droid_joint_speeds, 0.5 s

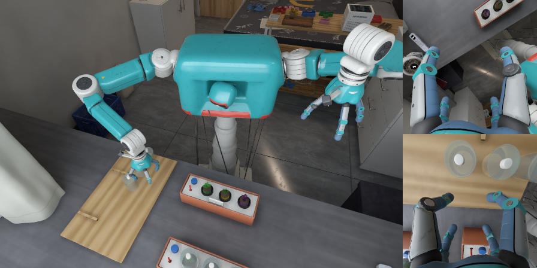R joints 60 73 -75 116 79 -73 -67, 386 -322 122, 0 0 -100, -57 82 0, 79, tips 0 -46 123, 46 0 123, 0 46 123, -46 0 123. L joints 101 75 -58 100 -62 115 -34, 389 302 502, 0 0 -100, 0 -100 0, 126, tips 0 73 123, 73 0 123, 0 -73 123, -73 0 123. Torso joints 482. Base. Camera 911 19 967, -67 -12 -73, -12 99 -4

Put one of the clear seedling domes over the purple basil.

[-0.13, 0.31, -0.01, -0.20, 0.15, 0.20, -0.52, 0.38, 0.000, 0.000, 0.000, 0.000, 0.000, 0.000, 0.000, 0.000, 0.000, 0.000, 0.000, 0.000, 0.00, 0.00, 0.00, -0.01, 0.00, 0.00, 0.00, 0.00, 0.000, 0.000, 0.000, 0.000, 0.000, 0.000, 0.000, 0.000, 0.000, 0.000, 0.000, 0.000, -0.002, 0.000, 0.000, 0.000]
